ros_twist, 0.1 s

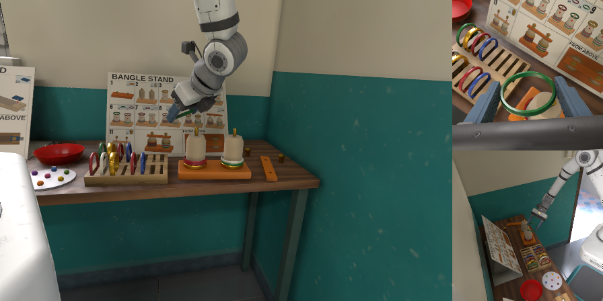R 504 261 185, 4 75 -66, 97 13 21, 67. Base. Camera 164 -290 302, 64 70 -32, 75 -66 7

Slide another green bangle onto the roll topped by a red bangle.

twist: {linear: {x: 0.063, y: -0.019, z: -0.018}, angular: {x: 0.56, y: 0.27, z: -0.37}}
gripper: {position: 0.063}
cmd_vel: {linear: {x: 0.000, y: 0.000}, angular: {z: 0.00}}
